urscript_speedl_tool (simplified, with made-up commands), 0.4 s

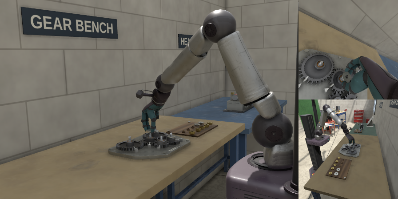R -8 311 1271, 0 100 0, -48 0 88, 28, tips 15 25 124, 23 67 125, 6 68 125, -10 43 56, -22 42 51. Base. Camera 1241, 0 14 99, 100 3 0

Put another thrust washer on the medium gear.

speedl(in_tool([-0.003, 0.000, 0.001, 0.00, 0.00, 0.00]), a=5)
rq_move(219)
set_thumb([0.000, 0.000, 0.000])
set_index([0.000, 0.000, 0.000])
set_middle([0.000, 0.000, 0.000])
set_ring([0.000, 0.000, 0.000])
set_little([0.000, 0.000, 0.000])
set_base([0.000, 0.000, 0.000])
